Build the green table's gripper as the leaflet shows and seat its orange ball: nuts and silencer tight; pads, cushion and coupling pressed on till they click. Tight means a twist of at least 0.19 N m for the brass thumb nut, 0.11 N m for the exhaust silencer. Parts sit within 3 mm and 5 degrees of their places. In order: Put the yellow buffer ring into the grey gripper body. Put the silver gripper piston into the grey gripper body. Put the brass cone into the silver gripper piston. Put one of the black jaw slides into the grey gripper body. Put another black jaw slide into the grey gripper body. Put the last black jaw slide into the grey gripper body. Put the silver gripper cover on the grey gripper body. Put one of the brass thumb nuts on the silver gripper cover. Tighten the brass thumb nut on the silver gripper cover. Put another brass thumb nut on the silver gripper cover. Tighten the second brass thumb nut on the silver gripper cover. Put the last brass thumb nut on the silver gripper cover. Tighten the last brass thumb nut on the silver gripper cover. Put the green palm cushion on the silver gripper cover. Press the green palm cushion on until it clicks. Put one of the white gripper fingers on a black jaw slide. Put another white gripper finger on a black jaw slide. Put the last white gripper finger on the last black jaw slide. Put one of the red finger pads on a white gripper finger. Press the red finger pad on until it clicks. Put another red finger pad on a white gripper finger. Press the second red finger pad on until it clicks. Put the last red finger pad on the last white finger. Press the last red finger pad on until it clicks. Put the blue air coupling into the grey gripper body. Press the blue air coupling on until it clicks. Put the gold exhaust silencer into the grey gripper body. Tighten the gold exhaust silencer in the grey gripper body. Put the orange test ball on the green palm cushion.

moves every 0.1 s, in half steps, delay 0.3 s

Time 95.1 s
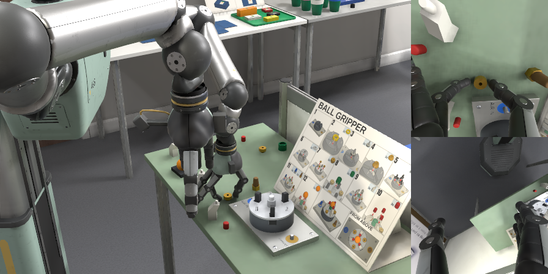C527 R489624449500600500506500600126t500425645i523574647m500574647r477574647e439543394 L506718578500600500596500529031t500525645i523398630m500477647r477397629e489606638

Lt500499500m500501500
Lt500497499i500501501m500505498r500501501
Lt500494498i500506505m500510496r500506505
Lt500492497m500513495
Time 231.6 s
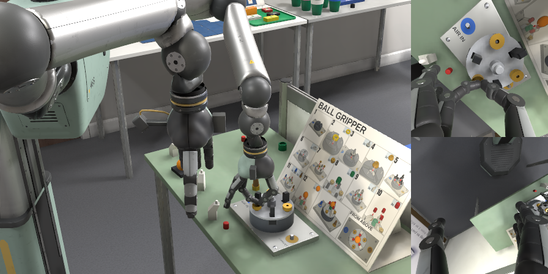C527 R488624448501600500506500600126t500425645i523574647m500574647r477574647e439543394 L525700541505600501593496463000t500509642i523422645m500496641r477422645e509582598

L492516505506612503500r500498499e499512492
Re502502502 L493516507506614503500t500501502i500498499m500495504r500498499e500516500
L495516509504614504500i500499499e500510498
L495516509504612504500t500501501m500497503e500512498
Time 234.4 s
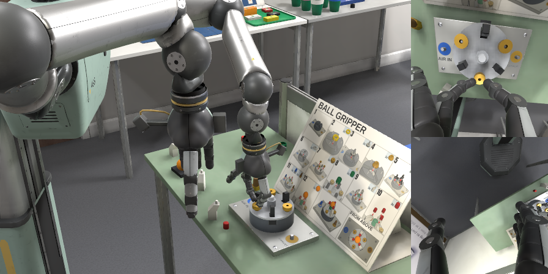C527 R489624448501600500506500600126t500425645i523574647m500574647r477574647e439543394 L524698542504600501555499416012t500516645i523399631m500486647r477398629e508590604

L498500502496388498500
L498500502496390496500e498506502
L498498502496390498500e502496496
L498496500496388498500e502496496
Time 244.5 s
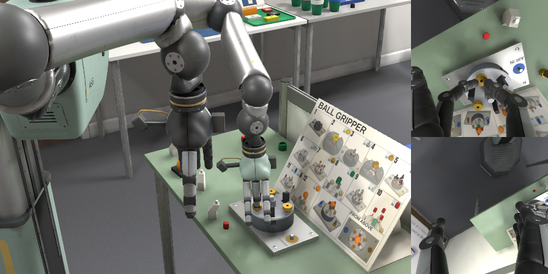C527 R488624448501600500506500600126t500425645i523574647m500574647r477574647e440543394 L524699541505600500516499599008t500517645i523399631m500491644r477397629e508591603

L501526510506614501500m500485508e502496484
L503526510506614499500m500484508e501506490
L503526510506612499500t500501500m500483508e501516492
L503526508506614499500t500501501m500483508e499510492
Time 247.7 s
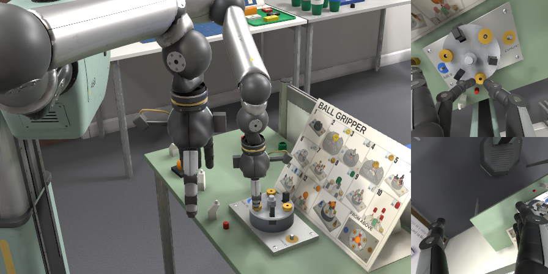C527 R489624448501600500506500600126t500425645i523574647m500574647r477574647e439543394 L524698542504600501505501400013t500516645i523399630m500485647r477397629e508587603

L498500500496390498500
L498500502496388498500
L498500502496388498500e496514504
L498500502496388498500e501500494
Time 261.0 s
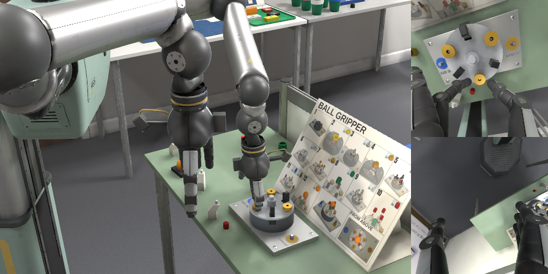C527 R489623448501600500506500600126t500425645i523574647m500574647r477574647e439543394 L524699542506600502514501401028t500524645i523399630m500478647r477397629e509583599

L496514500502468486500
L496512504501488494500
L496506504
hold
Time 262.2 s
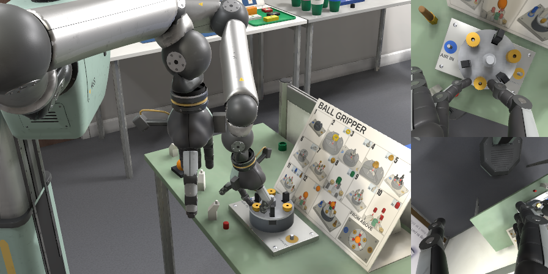C527 R489624448501600500506500600126t500425645i523574647m500574647r477574647e439543394 L524702542521596518567499426027t500523645i523399631m500478647r477397629e509590588

Lt500495498m500508497
Lt500482493i500501501m500526487r500505504
Lt500470485i500504503m500540474r500506505
L498500502500502500500t500467482i500507505m500544469r500506505
L498498502500512500500i500507505m500543470r500506505
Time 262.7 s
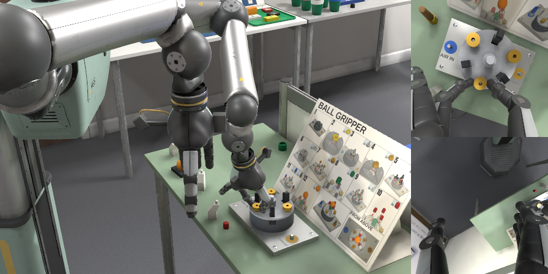C527 R488624448501600500506500600126t500425645i523574647m500574647r477574647e439543394 L524702542521596518567499426020t500522645i523399631m500483646r477398629e509590588

L496498502500522500500i500507505r500506505
L496498502500526500500t500469483i500507504r500507505
L496498502500528500500i500507504m500544470r500507504
L496498502498528500500i500507504r500505503
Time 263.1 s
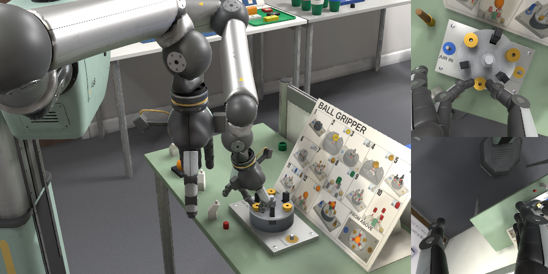C527 R489624448500600500506500600126t500425645i523574647m500574647r477574647e439543394 L524703542522596517562500422017t500519644i523407637m500484645r477405635e509590589

L496498504498528500500i500507504r500506503
L496498504500528500500i500507504r500507504
L496498502500530500500
L496498502500530500500i500504502r500505502e502486514
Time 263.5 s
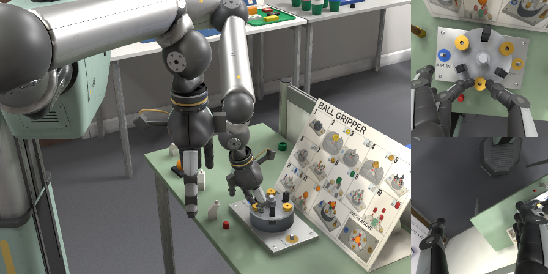C527 R489624448500600500506500600126t500425645i523574647m500574647r477574647e439543394 L524703542525596512545499410017t500519644i523415642m500484645r477413640e510589591

L496498504498526500500
L496498502498516500500
Lr500502501
hold
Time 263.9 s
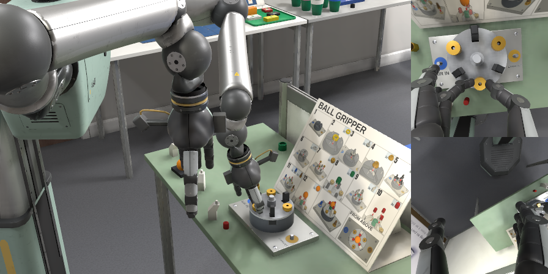C527 R489624448500600500506500600126t500425645i523574647m500574647r477574647e439543394 L524703542527596506524500403017t500519644i523421645m500484645r477420644e510586594

hold
Lt500483493m500525488r500499500
Lt500501500m500501500
Lm500500501
L498498502m500500499
Lt500500499m500500499
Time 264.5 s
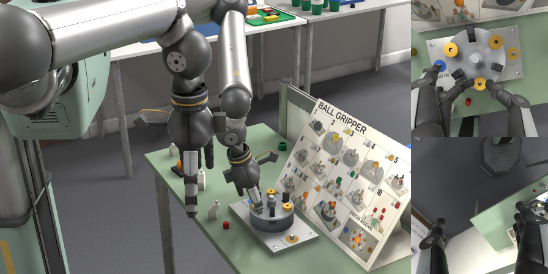C527 R489624448501600500506500600126t500425645i523574647m500574647r477574647e439543394 L524703542527596505520499402018t500520644i523422645m500484646r477422645e509585596

Lm500500499
Lt500501500m500499500
Lt500501500
Lt500501500
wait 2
Li500491495m500498500r500491495
Lt500500501i500486492m500497501r500487492
Li500486492r500486492
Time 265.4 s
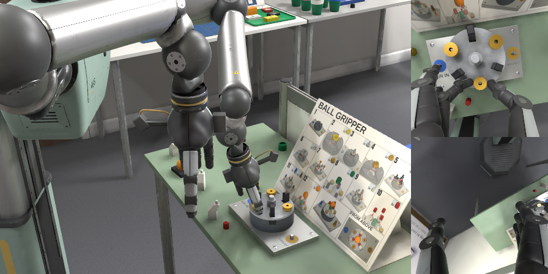C527 R488624448501600500506500600126t500425645i523574647m500574647r477574647e439543394 L524702542527596505520499402024t500523644i523422645m500481646r477421645e509585596

Lt500501501i500487491r500487491
Li500488491m500499500r500489492
Lm500499500r500496496
L496498502r500496497
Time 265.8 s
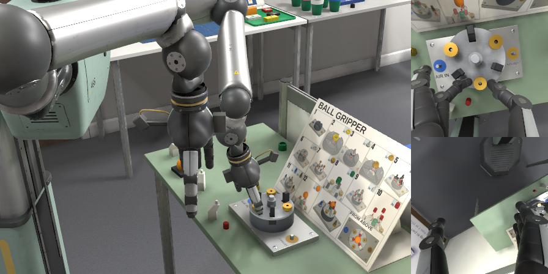C527 R489624448501600500506500600126t500425645i523574647m500574647r477574647e439543394 L524702542527596505520499402027t500523645i523409638m500479647r477407637e509585596

Li500498498r500496496
Lr500495495
Li500499499r500496496
hold
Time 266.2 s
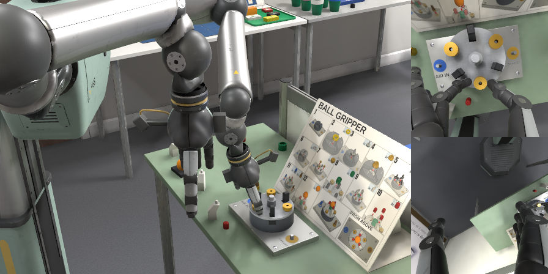C527 R489624448501600500506500600126t500425645i523574647m500574647r477574647e439543394 L523702542527596505520499402028t500524645i523399630m500478647r477402634e509585596

L498498502500496502500
L500498502494478515500
L502498502487458528500
L504498502487450532500r500496496
L504498504489452531500
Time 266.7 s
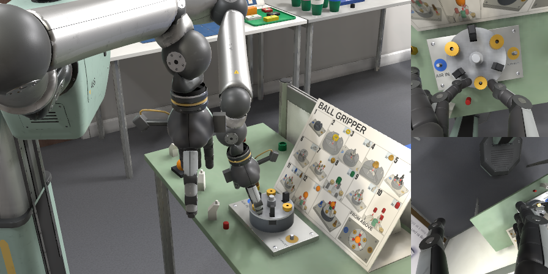C527 R488624448501600500506500600126t500425645i523574647m500574647r477574647e439543394 L523702542524597505523499403028t500524645i523398629m500478647r477402633e509585596

L500498502494472519500
L498498502499492506500
hold
L498498500500500500500r500496496
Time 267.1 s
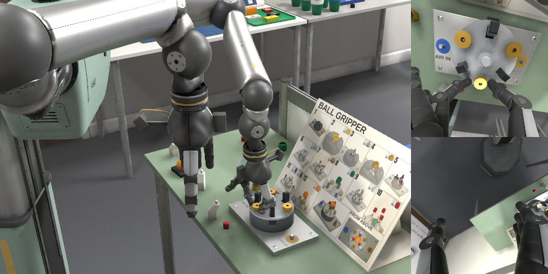C527 R489624448500600500506500600126t500425645i523574647m500574647r477574647e439543394 L524702542501600501555500417028t500524645i523398629m500478647r477403634e508588601

Lt500498500m500502500r500495495
Lt500495500m500505500
hold
Lt500501500m500505500
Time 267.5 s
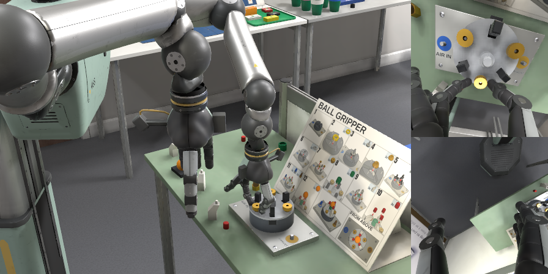C527 R488624448501600500506500600126t500425645i523574647m500574647r477574647e439543394 L524702542500600501556501417028t500524645i523398629m500478647r477403634e508589601

Lt500501500m500505500
Lt500492498i500501501m500509497r500496496
Lt500478492i500505504m500527487r500498498
Lt500468484i500506505m500540473r500501501
L498498502t500466481i500506505m500544469r500504503
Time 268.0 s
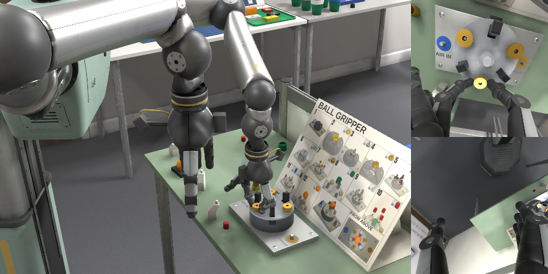C527 R489624448500600500506500600126t500425645i523574647m500574647r477574647e439543394 L524702542500600501556501417022t500523645i523398629m500483647r477402633e508589601

L498498502500508500500i500506505m500545469r500505503
L498498504500516500500i500507505r500505503
L498496504498518500500i500507505r500507504
L498496504498518500500i500507504r500507504
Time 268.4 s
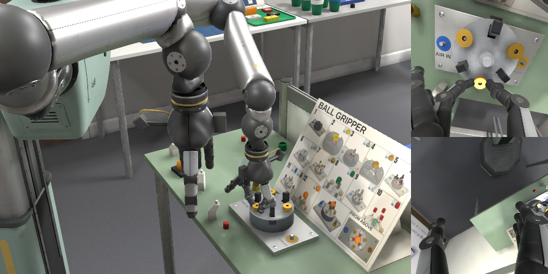C527 R489624448500600500506500600126t500425645i523574647m500574647r477574647e439543394 L524702542500600501556501417017t500519645i523403634m500484646r477405636e508589601

L498498504500518500500i500507504r500507504
L498498502500518498500i500507504r500507504
L498496502500514498500i500507504r500506503
L498496504500510500500
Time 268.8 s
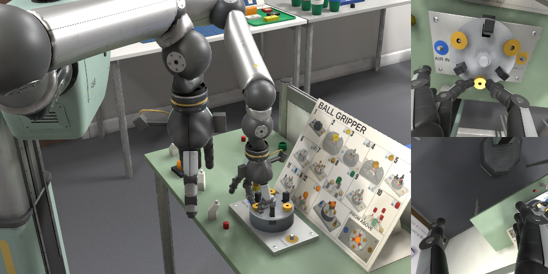C527 R489624448501600500506500600126t500425645i523574647m500574647r477574647e439543394 L524702542500600500546500411017t500519644i523411639m500484646r477413640e508588601

L498498504500508500500
L498498504500508500500i500502501r500502501
L498496502500508500500
L498496504500506500500
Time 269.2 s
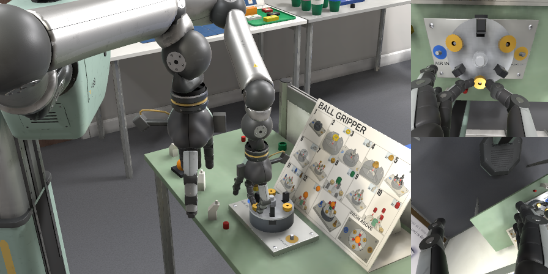C527 R489624448501600500506500600126t500425645i523574647m500574647r477574647e439543394 L524702542500600501537500407017t500519644i523419644m500484646r477420644e509587600

hold
hold
L498498502500500500500
hold
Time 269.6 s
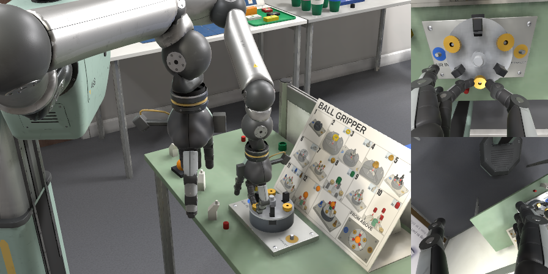C527 R489624448501600500506500600126t500425645i523574647m500574647r477574647e439543394 L524702542500600501532501405017t500519644i523420645m500484646r477422645e509587600

hold
hold
L498498502500500500500
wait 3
Lt500476489i500501500m500534481
Lt500493497m500511496
Lt500501500i500499500m500500501
Li500499500m500499500
hold
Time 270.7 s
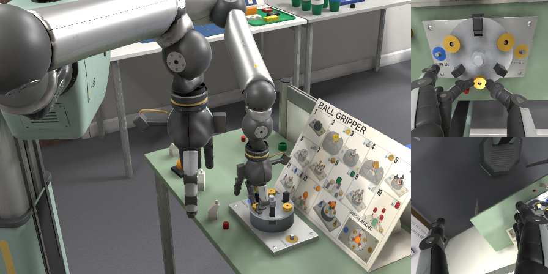C527 R489624448500600500506500600126t500425645i523574647m500574647r477574647e439543394 L524702542499600501533501406018t500519644i523421645m500484646r477422645e509587600

Lt500500499m500500499
Lt500502499m500498499
Lt500503500
Lm500498500
Lt500501500i500496498m500498500r500496498
Li500488493m500498500r500486492
Li500487492r500484490
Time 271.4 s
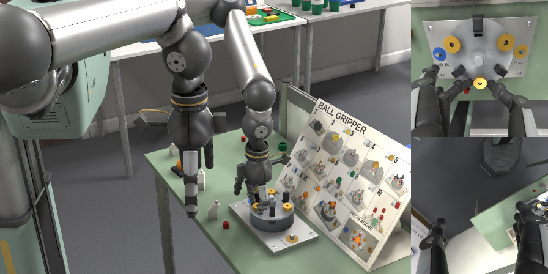C527 R489624448500600500506500600126t500425645i523574647m500574647r477574647e439543394 L524702542499600501532501405026t500524644i523420645m500480646r477422645e509587600

Li500487492m500499501r500487491
Lt500500501i500488491r500489493
Li500491493
Li500494495r500494496
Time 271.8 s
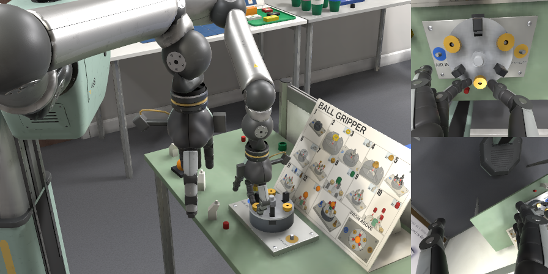C527 R489624448501600500506500600126t500425645i523574647m500574647r477574647e439543394 L524702542499600501532501405028t500524644i523409638m500478646r477409638e509587600

Li500497497r500497497
L498498502500494498500r500498498
L498498504498470498500r500498498
L499498506498450498500
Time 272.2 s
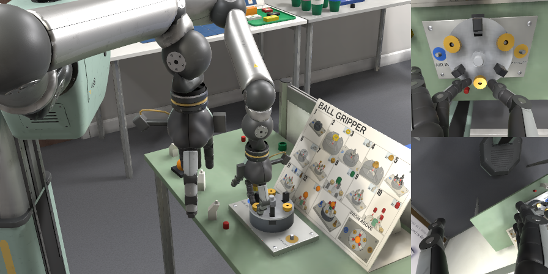C527 R489624448501600500506500600126t500425645i523574647m500574647r477574647e439543394 L524702542499600501532501405029t500524645i523398630m500478647r477399630e509587600

L499498506498464498500
hold
Lr500497497
hold
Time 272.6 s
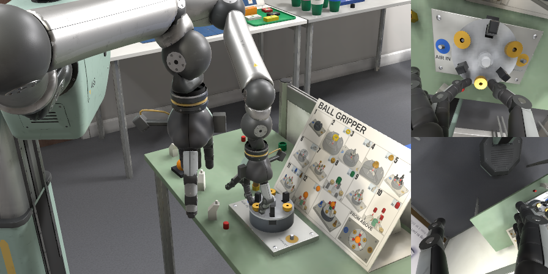C527 R489624448501600500506500600126t500425645i523574647m500574647r477574647e439543394 L524702542500600500554500416029t500524645i523398629m500478647r477400631e508589602

Lt500497500m500503500r500498498
L498500500t500494500m500506500
hold
Lt500499500m500506500
L496500502t500498499m500503499
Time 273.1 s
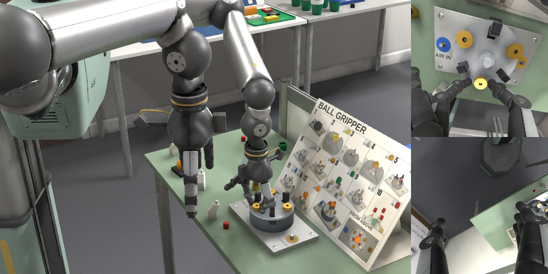C527 R489624448501600500506500600126t500425645i523574647m500574647r477574647e439543394 L524702542501600499555499417026t500523645i523398629m500479647r477400632e508589603

Lt500484494i500503503m500522490r500499499
Lt500472486i500505504m500538477r500502502
Lt500466481i500506505m500545468r500505504
Li500506505m500544469r500506505
Li500506505r500506505
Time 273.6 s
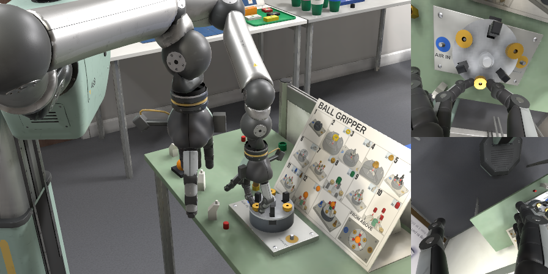C527 R489624448501600500506500600126t500425645i523574647m500574647r477574647e439543394 L524702542501600499555499417019t500520645i523399630m500484646r477401632e508589603

L496496502500502500500i500507505r500506504
L496496502500508500500i500507504m500545469
L496498502500514500500i500507504
L496498502500518500500i500507504
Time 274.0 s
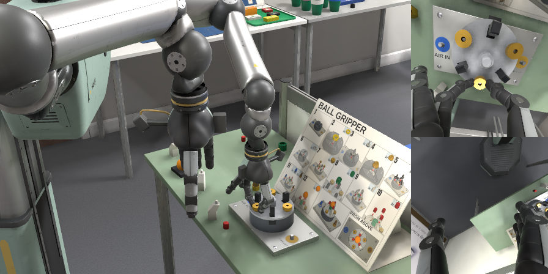C527 R489624448500600500506500600126t500425645i523574647m500574647r477574647e439543394 L524703542501600500555499416017t500519644i523406636m500484646r477408638e508589602

L496496502500518500500i500507504
L496496502500518500500i500507504
L496498502498520500500
L496498502498520500500
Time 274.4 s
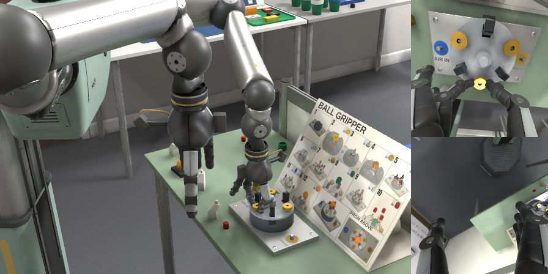C527 R489624448500600500506500600126t500425645i523574647m500574647r477574647e439543394 L524703542501600500546500411017t500519644i523415642m500484646r477415643e508589602

L496496502500518500500
L496496502500512500500
hold
hold
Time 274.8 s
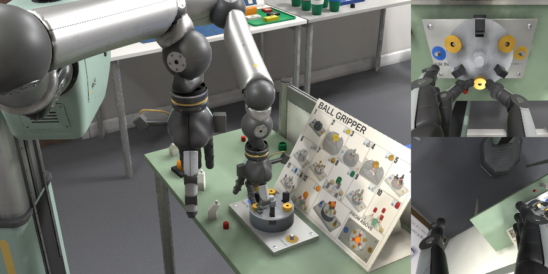C527 R489624448500600500506500600126t500425645i523574647m500574647r477574647e439543394 L524703542500600499534499406017t500519644i523421645m500484646r477415643e508588602

Lt500469484i500501500m500543471
Lt500484494m500523489r500498499
Lt500501500i500499500m500501500r500499500
Li500499500m500499500
L498498504
Lt500500499r500501500
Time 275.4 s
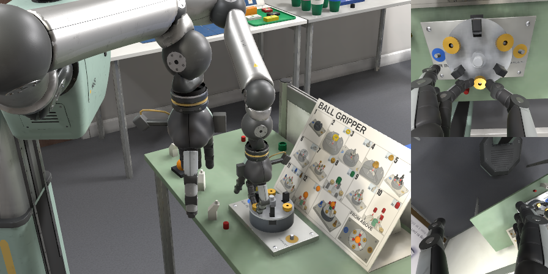C527 R489624448500600500506500600126t500425645i523574647m500574647r477574647e439543394 L524702542500600500531500405018t500520644i523422645m500484646r477415643e508587601

Lt500501500i500497499m500498500r500498499
Lt500502500i500496498m500496500r500496498
Lm500496500
Lt500502500m500498500
Lt500501500
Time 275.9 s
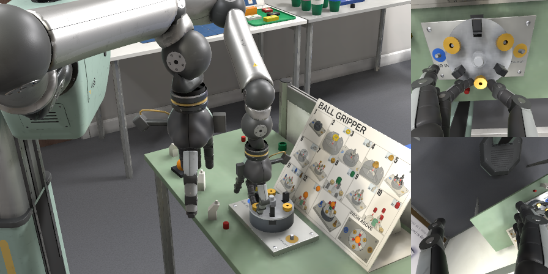C527 R489624448501600500506500600126t500425645i523574647m500574647r477574647e439543394 L524702542500600499531499405023t500523645i523420645m500482646r477415642e508587601

Li500498499r500498499
Lt500499500i500490494m500499500r500493495
Li500489493r500491493
Li500491494r500493495
Li500495496r500492493
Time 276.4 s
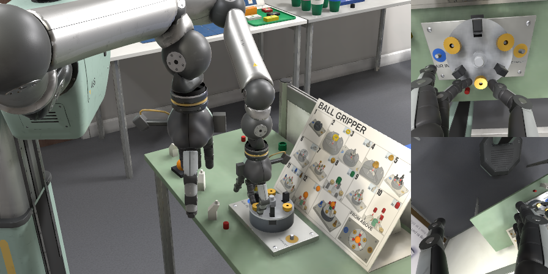C527 R489624448501600500506500600126t500425645i523574647m500574647r477574647e439543394 L524702542500600499531499405028t500525645i523416643m500479646r477412641e508587601

Li500496497r500493494
Li500496497m500499500
L498480502t500504500i500496497m500496500r500497498
L498450502t500505500i500496496m500495500
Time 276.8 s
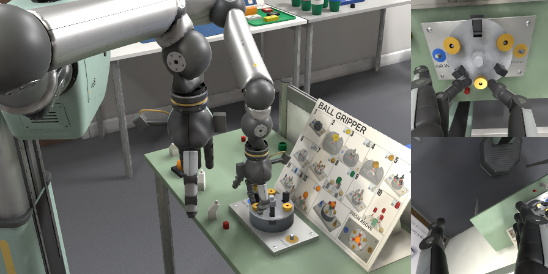C527 R489624448501600500506500600126t500425645i523574647m500574647r477574647e439543394 L524702542500600499531499405028t500524645i523406636m500478647r477402634e508587601

L498442532500492498500i500496496r500496496
L495458581500480498500r500497497
Re504500502 L493484616500468500500i500498498e469482600
L492506630500460502500e461496603
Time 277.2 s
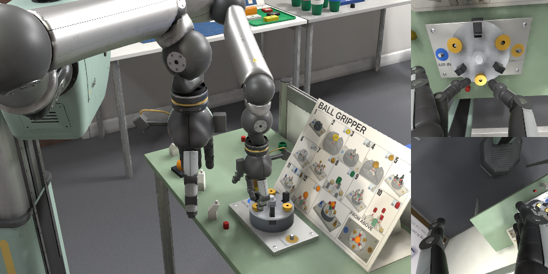C527 R489624448500600500506500600126t500425645i523574647m500574647r477574647e439543394 L524697542500600499530499405034t500526645i523402633m500475647r477401632e508584603

L495518633500456502500e453506602
L498520631500452500500i500496497e446512596
L510518628500446500500e445512585
L526516624500444500500i500495496e455506563
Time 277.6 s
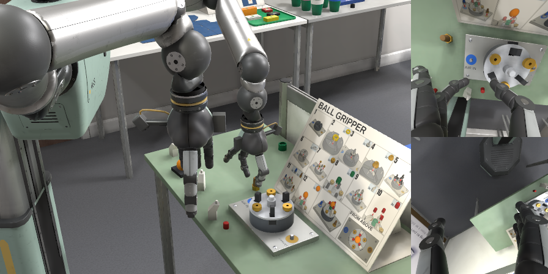C527 R488623449501600500506500600126t500425645i523574647m500574647r477574647e439543394 L523693565501600500551499414038t500529645i523404635m500473647r477398629e502580623

L542516622502444500500i500496496e459510547
L556514621502444500500i500496497e471514531
L561514618500444500500e484514518
L563512616500446500500e496512504
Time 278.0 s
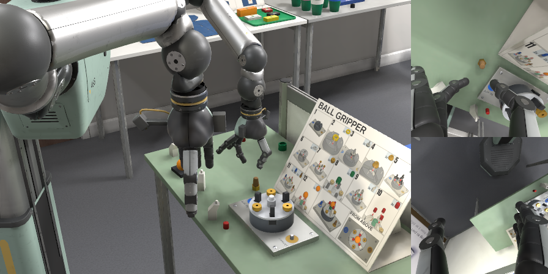C527 R488623449501600500506500600126t500425645i523574647m500574647r477574647e439543394 L526697593501600499581499441038t500529645i523401633m500473647r477398629e490582642

L561510614502452500500
L561510614502456498500
L558514610502462498500
L556516603502472500500
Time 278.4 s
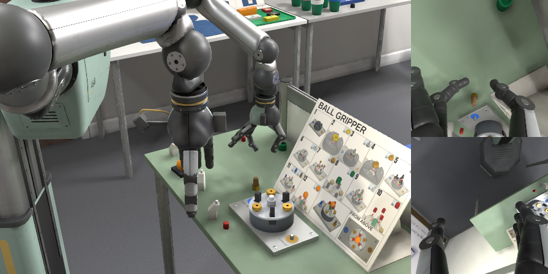C527 R489624449500600500506500600126t500425645i523574647m500574647r477574647e439543394 L539701619500600500598500479038t500529645i523398630m500473647r477398629e485585647

L543522580502482500500
L525530548
L510524521
L503510506
